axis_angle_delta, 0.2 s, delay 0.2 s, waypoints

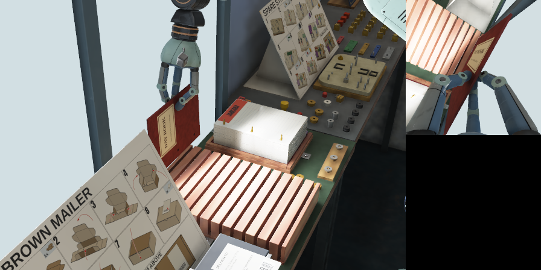R 548 335 218, -10 34 -93, 97 24 -1, 0, tips 0 -11 146, 5 3 146, -5 2 146. Base. Camera -257 1131 894, 55 -62 -56, -74 -67 0

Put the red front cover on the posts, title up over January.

position: -1.4 -6.0 0.5; rotation: 0.41 0.72 -0.57 16.8; gripper: 2.5; thumb: 0.0 2.2 -1.4; index: -2.7 -1.5 -2.3; middle: 2.8 -1.6 -2.5
base: 0.0 0.0 0.0
